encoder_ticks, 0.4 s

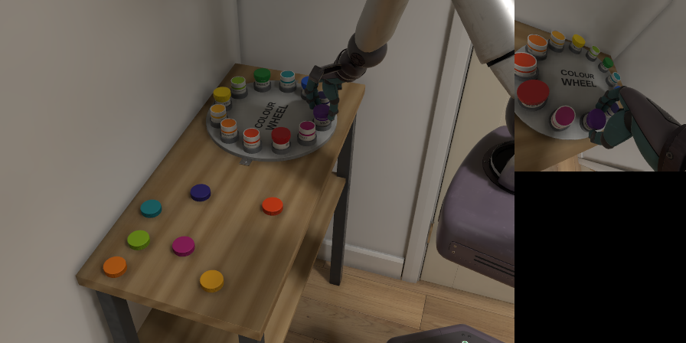R joints 15 46 -10 111 -19 -14 25, 527 -194 57, 0 0 -100, 91 -42 0, 44, tips 15 17 124, 24 76 125, 7 77 125, -10 41 60, -22 39 55. Torso joints 702. Base. Camera 11 785 848, 44 -60 -66, -83 -56 -4
2222,2569,1929,3309,1835,1888,2328,44,15,17,124,24,76,125,7,77,125,-10,41,60,-22,39,55,702,0,0,2048

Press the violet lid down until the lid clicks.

2230,2535,1940,3316,1826,1915,2329,45,15,17,124,24,76,125,6,76,125,-10,40,65,-21,39,57,702,0,0,2048
